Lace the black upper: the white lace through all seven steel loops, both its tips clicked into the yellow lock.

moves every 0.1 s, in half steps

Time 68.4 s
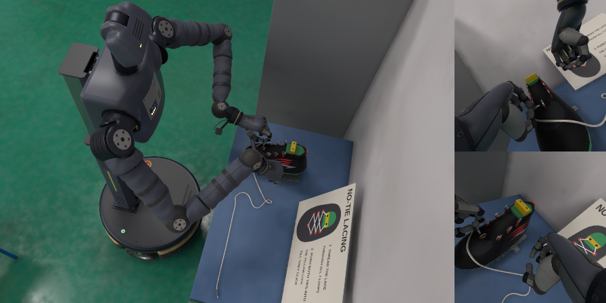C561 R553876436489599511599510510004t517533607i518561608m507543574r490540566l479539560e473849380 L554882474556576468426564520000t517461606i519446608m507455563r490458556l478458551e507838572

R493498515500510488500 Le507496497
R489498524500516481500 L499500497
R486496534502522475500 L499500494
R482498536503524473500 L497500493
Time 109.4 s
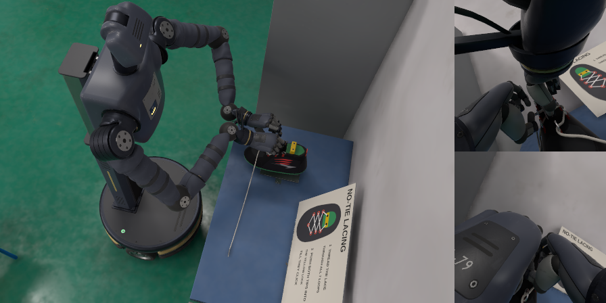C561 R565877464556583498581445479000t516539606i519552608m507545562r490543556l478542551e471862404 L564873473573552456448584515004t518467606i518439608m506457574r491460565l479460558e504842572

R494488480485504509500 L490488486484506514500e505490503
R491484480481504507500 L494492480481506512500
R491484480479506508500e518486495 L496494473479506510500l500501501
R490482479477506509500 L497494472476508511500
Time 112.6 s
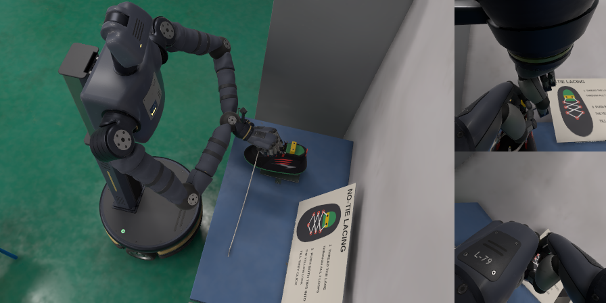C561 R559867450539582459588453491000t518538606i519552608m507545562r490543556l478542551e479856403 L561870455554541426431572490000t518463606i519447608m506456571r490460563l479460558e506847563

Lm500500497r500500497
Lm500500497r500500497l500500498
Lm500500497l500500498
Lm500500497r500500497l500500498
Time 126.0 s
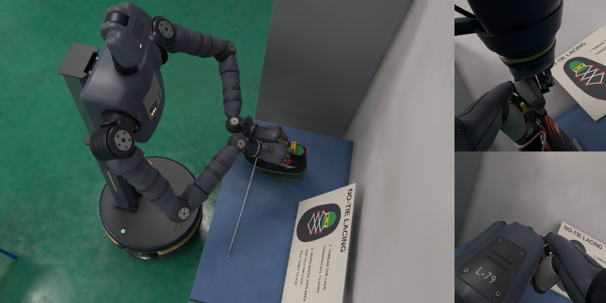C561 R570873452550586510586453479000t518538606i522551608m506544563r490541557l478541551e473857392 L571871458574560469444580521003t517467606i518443608m506455563r490457556l478458551e511845557

Ri500492495 Li499495500m500501508r500503504l501503503
Rt500508496r499501499 L499500502t500499500m500502508r500501505l500502505
L497498505498500499500m500500505r500501503l500501504
L493496507496502500500
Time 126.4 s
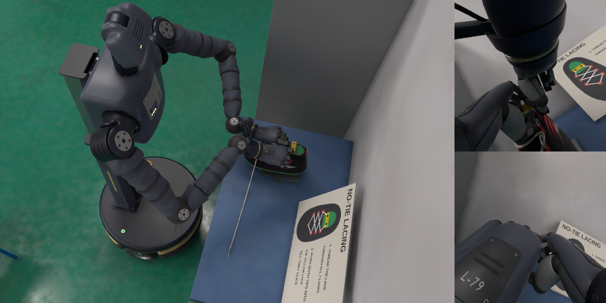C561 R570873451550586510586453478000t518538606i524550608m506545563r490542556l478542551e472856391 L570871458574559468444580521004t517467607i518438608m506457572r490459561l478461556e511845557

R493498507496496500500 L486490508490502501500m500500502r500500502l501500502
R491496499492494502500t502509495r500501499 L482488505486500503500m500500502r500500502e496498510
R489496491489496502500 L481490500486500503500r500500502l500500502
R490496482490498501500i496492493 L485492490490500501500m500499501r500500502l500500502
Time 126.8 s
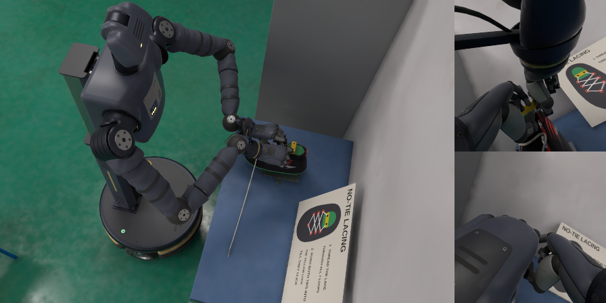C561 R569873450548587506587453482000t518539606i525551608m506545563r490543556l478542551e473856390 L567869458572558462443581514004t517467607i518438608m506457574r490460564l479461558e510845559

R491498473493498500500 L491498477493500500500r500500502
R493498470 L497500467r500500502
R495500471497498501500 L500502467497500501500
R496500473 L500504469497500501500
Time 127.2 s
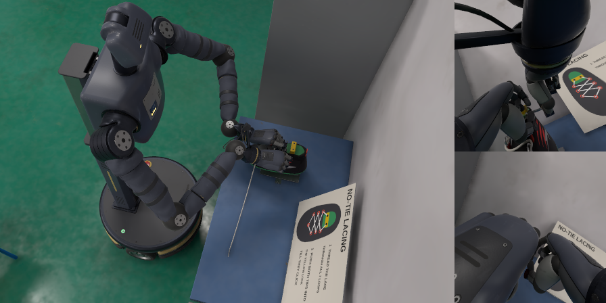C561 R568872443548588504587453484000t518539606i521551607m506545563r490543556l478542551e470855385 L566869452572557460442581511004t517467607i518438608m506457574r490460566l479461559e510848554

R496498476497500501500 L500504469497500501500
R497498475 L500504469497500501500
R497498475e493490477 L499504471497500501500e507504471
R496500476497500501500 L499504471497500501500
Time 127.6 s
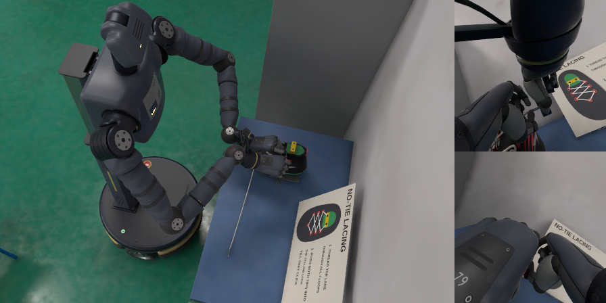C561 R567872438548588503587453485000t518539606i521551607m506545563r490543556l478542551e469853380 L566870445572556459442581509004t517467607i518438608m506457574r490460566l479461559e510849547

R497498482 L505504477497500501500
R498500489t503507496i500492495 L507504485
L508504491
L506504494
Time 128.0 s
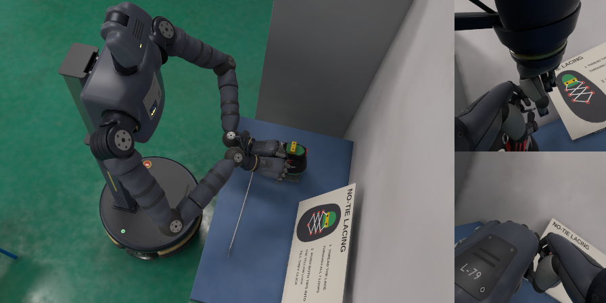C561 R566872436548588502587453485000t519540605i520549606m506545563r490543556l478542551e468852378 L568871442572556459442581509004t517467607i518438608m506457574r490460566l479461559e511850543

Rt499505498i500496498 L504504498
Rt500506497i501495497
Rt500507497i501494497
Rt500508496i501493496
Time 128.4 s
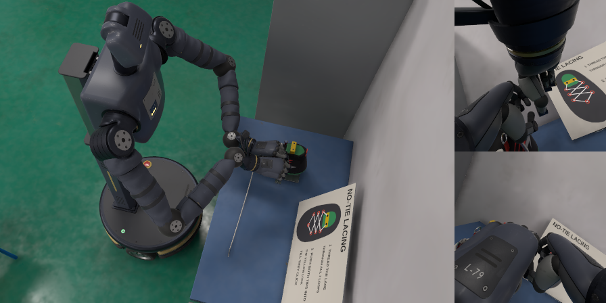C561 R566872436548588502587453485000t518540606i521550607m506545562r490543556l478542551e468852378 L568872441572556459442581509004t517467607i518438608m506457574r490460566l479461559e511850543

Ri501493496
hold
Ri500494496r500501499l500500499
Rt500502499i500499499m500501498r500501498l500501498
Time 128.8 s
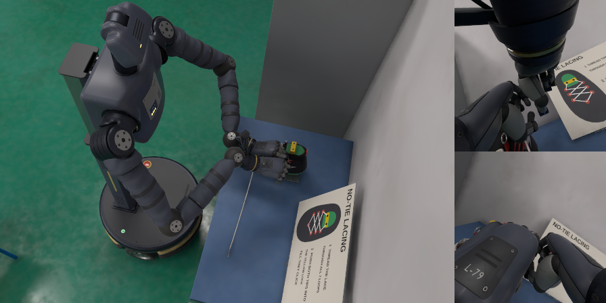C561 R566872436548588502587453485000t517540606i519550607m506545562r490543555l478542551e468853378 L568872441572556459442581509004t517467607i518438608m506457574r490460566l479461559e511850543

Rt500501499i500500499m500500501r500500501l501500501
Rm500499503r500499503l501499503
Rm500499505r500499504l501498504
Rm500499504r500499503
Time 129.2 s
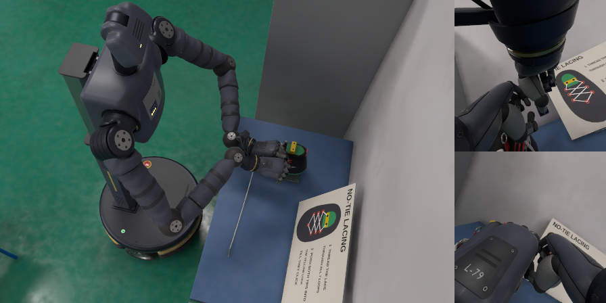C561 R566872436548588502587453485000t517539606i519551607m506544565r490542558l478541553e468853378 L568872441572556459442581509004t517467607i518438608m506457574r490460566l479461559e511850543

Rm500500503r500499502
Rl500500501
Rm500500501r500500501
hold
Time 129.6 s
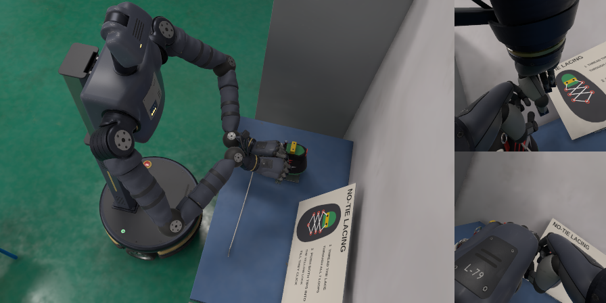C561 R566872436548588502587453485000t517539606i519551607m507544567r490541560l478541554e468853378 L568872441572556459442581509004t517467607i518438608m506457574r490460566l479461559e511850543

hold
hold
hold
hold
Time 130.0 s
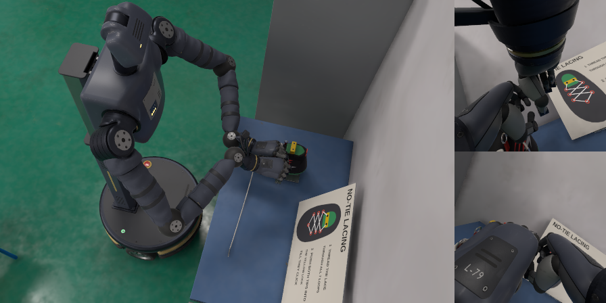C561 R566872436548588502587453485000t517539606i519551607m507544568r490542560l478541554e468853378 L568872441572556459442581509004t517467607i518438608m506457574r490460566l479461559e511850543

hold
hold
hold
hold
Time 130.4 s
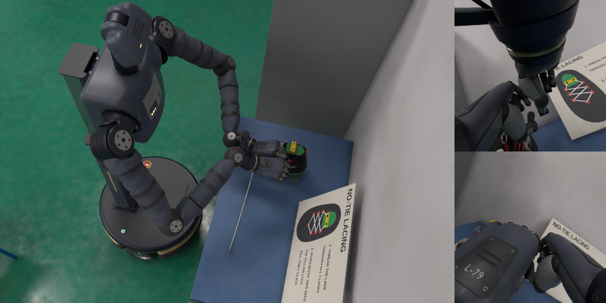C561 R566872436548588502587453485000t517539606i519551607m507544568r490542560l478541554e468853378 L568872441572556459442581509004t517467607i518438608m506457574r490460566l479461559e511850543

hold
R498500499 L500498500
R498500492t500500499i501500500m500500501r500500501l501499501 L500492504
R496500481t500497500i499505501m500500502r500499503l501499502 L498482511
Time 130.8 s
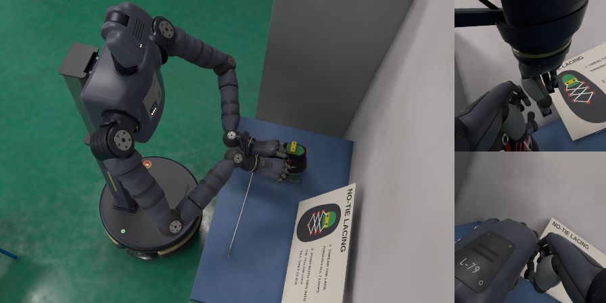C561 R566872435548588502587453485000t517539606i520552607m507544568r490542561l478540555e467852378 L568870442572556459442581509004t517467607i518438608m506457574r490460566l479461559e511850543

R493500467t500493502i499510501m500501504r500498504l501499503 L495468518
R489502458504500500500t500493501i498510501m500500506l501499503 L496458526502500501500
R491506466514500500500i499507500m500500502r500500502 L494460525502500504500
R494510480523498498500m500500502r500500502l500500502 L493470522503502507500
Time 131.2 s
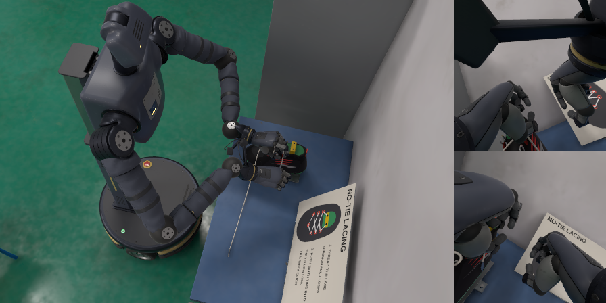C561 R564873427548587509587454482006t517532607i518562608m507544573r490540565l479539558e462852372 L567863447570558459440580510004t517467607i518438608m506457574r490460566l479461559e512847549

R499516494530498498500m500500501 L493480519504502509500e509478523
R501520506534500498500r500500501 L492486516504502512500
R502522511536500499500 L491490513506502513500
R501522513539498499500e480514502 L491490513506502513500
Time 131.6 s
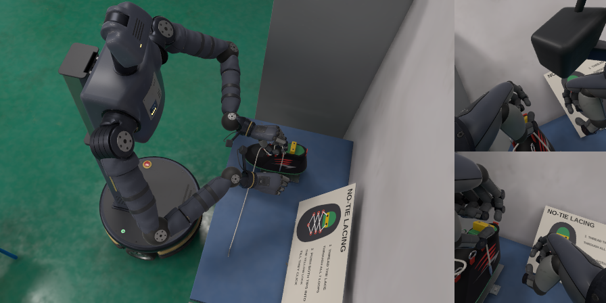C561 R565877430549581531587459471007t517532606i518563608m507544574r490540566l479539559e456855372 L565860451564566460434574514004t517467607i518438608m506457574r490460566l479461559e513843554

R501522510539498499500 L490488515506502513500
R501522510537498498500 L490490515506502513500
R502522511537498498500 L491488513507502512500
R502522511537498498500 L491488513507502512500
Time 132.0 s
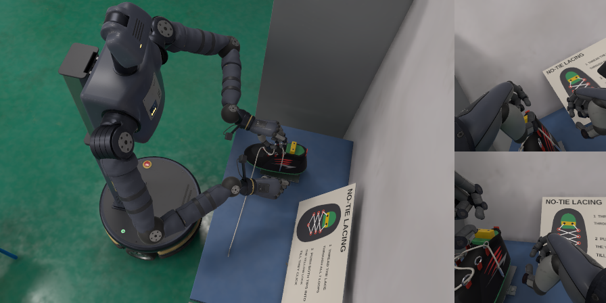C561 R565882433550568554586467462007t517532606i518563608m507544574r490540566l479539559e452858374 L562858454557573463427566518004t517467607i518438608m506457574r490460566l479461559e515840557

R501522510537498498500 L492490516504502512500
R500524512539500499500 L490490515504502512500
R501524513538500500500 L490490515506502513500
R501524513536498499500 L490490515506502513500
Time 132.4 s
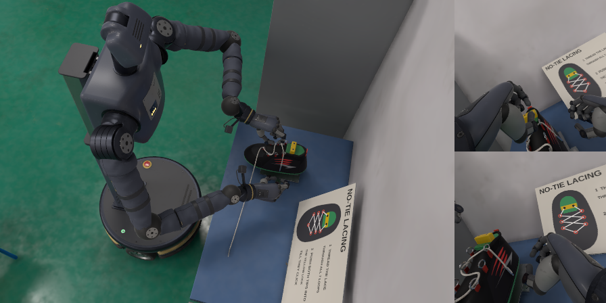C561 R565886436550550571586478455007t517532607i518563608m507544574r490540566l479539559e448863379 L560856457550580465422558522004t517467607i518438608m506457574r490460566l479461559e516836561

R502524511537498498500 L491490513507502512500
R501526513537498498500 L491490513507502512500
R501522513536500499500 L491490513504502512500
R501520513533500500500 L492490512504502512500e507474512
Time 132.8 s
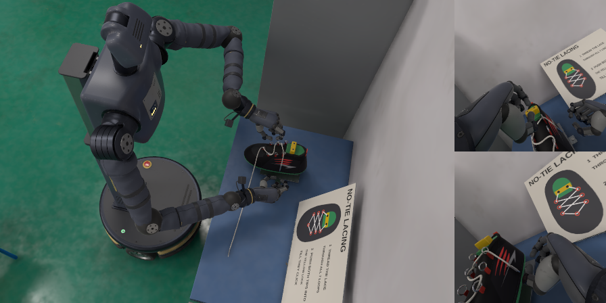C561 R566890439550530582587488452007t517532607i518563608m507544574r490540566l479539559e447866384 L558854460543584468418551525004t517467607i518438608m506457574r490460566l479461559e517832563

R501516510524500499500 L494492510504502509500
R500510507515500498500 L496494507504502505500
R501506503507500500500
hold
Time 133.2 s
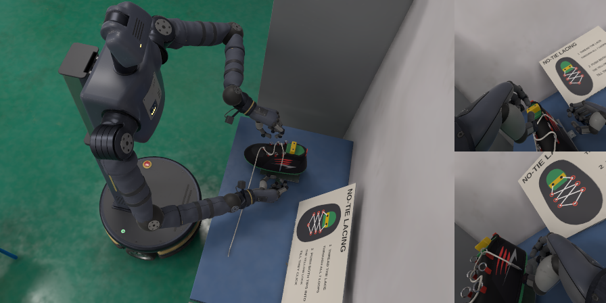C561 R566892441550518585587494451007t517532607i518563608m507544574r490540566l479539559e448867388 L557853462539587469416547527004t517467607i518438608m506457574r490460566l479461559e518829565

hold
hold
R504498509504494498500
R505498518506486494500
R508500524510480492500
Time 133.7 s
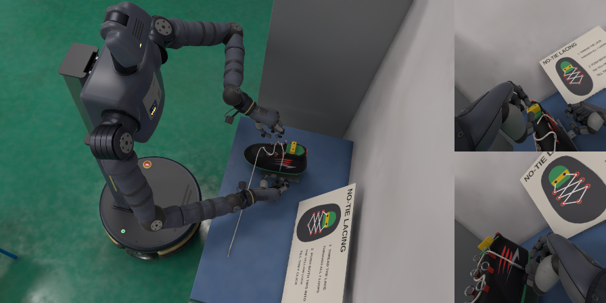C561 R567892443546515588589493455007t517532607i518563608m507544574r490540566l479539559e451866387 L557853462539587469416547527004t517467607i518438608m506457574r490460566l479461559e518829565

R510500530513478491500
R510500530510482495500
R507502526506486499500
R503502518503492499500
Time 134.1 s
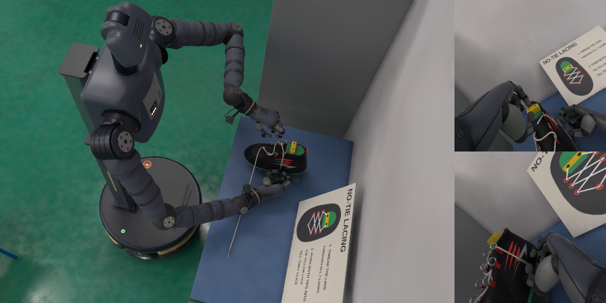C561 R568892449534507594594492467007t517532607i518563608m507544574r490540566l479539559e461862387 L557853462539587469416547527004t517467607i518438608m506457574r490460566l479461559e518829565

R501502513
R502502508
R501502506
hold
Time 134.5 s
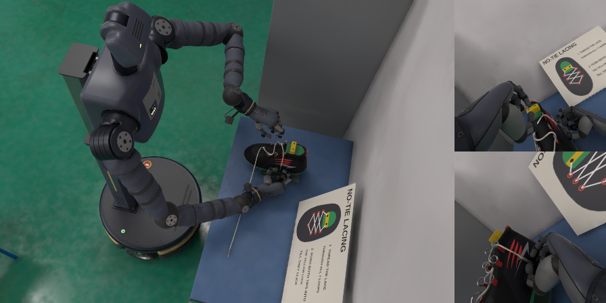C561 R568892450533506594594492468007t517532606i518563608m507544574r490540566l479539559e462862389 L557853461539587469416547527004t517467607i518438608m506457574r490460566l479461559e518829565

Rt500500501
Rt500504501i500496500
R502500504
Ri501496500
Rt500502500i501496500
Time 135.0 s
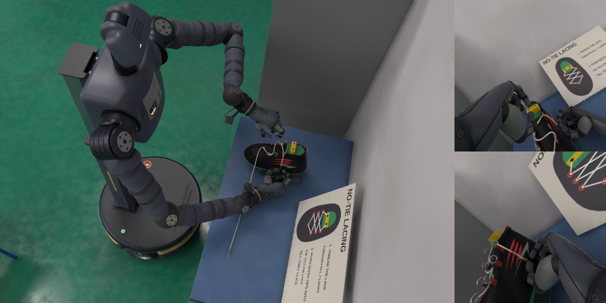C561 R569892451533506594594492468001t518536606i518559608m507544574r490540566l479539559e462862389 L557853462539587469416547527004t517467607i518438608m506457574r490460566l479461559e518829565

Ri501496500
Ri500496500
Rt500501501i500495500
Rt499502501
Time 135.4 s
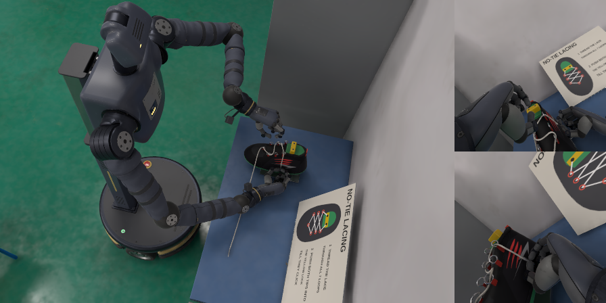C561 R569892451533507594594492468000t518537606i519555608m507544574r490540566l479539559e462862389 L557853462539587469416547527004t517467607i518438608m506457574r490460566l479461559e518829565

Ri500499500
Rt500500499i501498498
Rt500502498i501495497m500500498r500501498l500500498
Rt500503497i501494496m500500497r500500497l501500497
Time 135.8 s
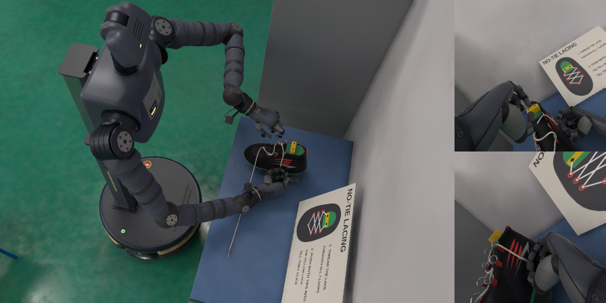C561 R569892451533506594594492468000t518538606i519554608m507544574r490540566l479539559e462862389 L557853462539587469416547527004t517467607i518438608m506457574r490460566l479461559e518829565

Rm500500497
Rt500505498i501494497m500500497r500500497l501501497
Rt501505498m500500497r500500497
Rm500500497l500500498
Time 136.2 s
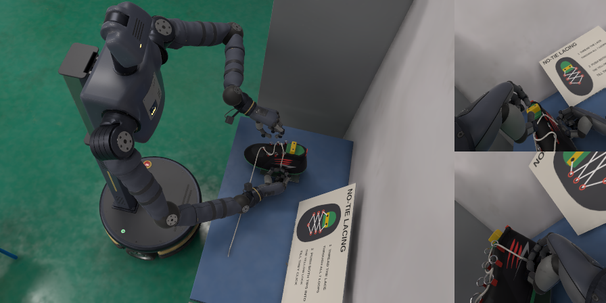C561 R569892451533507594594492468000t518538605i519553608m507544570r490540562l479540555e462862389 L557853462539587469416547527004t517467607i518438608m506457574r490460566l479461559e518829565

Rt501504499m500500497r500500497l500500498
Rm500500497l500500498
Rm500500497r500501497l500501498
R498498499m500500497l500501498
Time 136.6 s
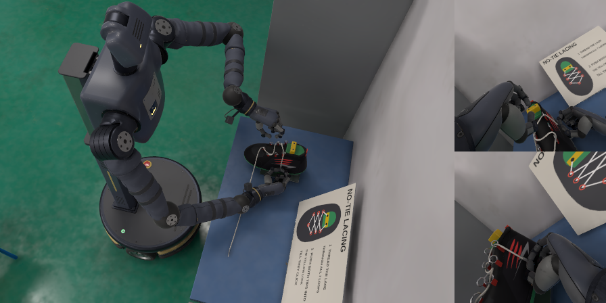C561 R569892451533507594594492468000t518538606i519553608m507544566r490540559l479540553e462862389 L557853462539587469416547527004t517467607i518438608m506457574r490460566l479461559e518829565

R497496493498502499500m500500497
R495494485496504500500t501503499i501496498m500501498r499501499l500501499
R495494478490506501500t500501499i500498499m500501500r499502500
R493492477482508503500m500500503r500501501l500500502
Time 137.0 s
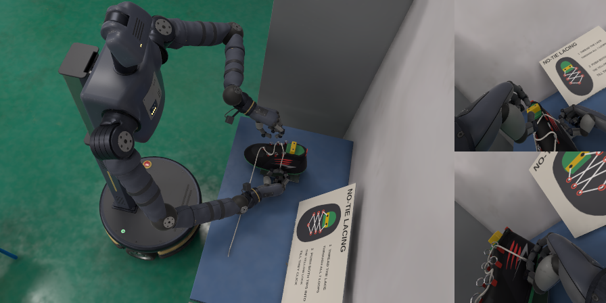C561 R568891448535510593594491466000t518537606i519553608m507545563r490542557l478541551e460862386 L557853462539587469416547527004t517467607i518438608m506457574r490460566l479461559e518829565

R494494480472508503500r500500502
R493494481466506505500t500502499m500499503
R495494482465506506500
R496494481463506505500
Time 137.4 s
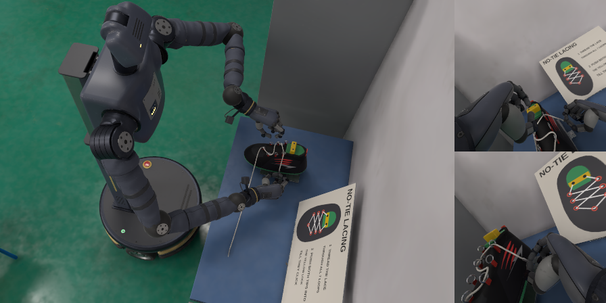C561 R567891444539533586592487463000t518537606i519553608m507544567r490542559l478541553e455860380 L557853462539587469416547527004t517467607i518438608m506457574r490460566l479461559e518829565

R495496482463506505500t500503499r500500501l501499501
R493496481465506506500
R492494479466504505500e506476468
R490492470466504505500
